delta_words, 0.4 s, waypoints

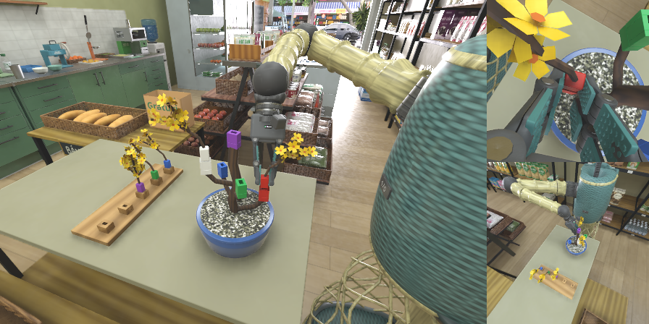R 53 324 455, -6 87 -50, -99 0 10, 18. Base. Camera 1375, 0 53 85, 100 0 0

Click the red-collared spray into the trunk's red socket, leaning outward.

R down 9 tipaway 0 close 6 B500500500
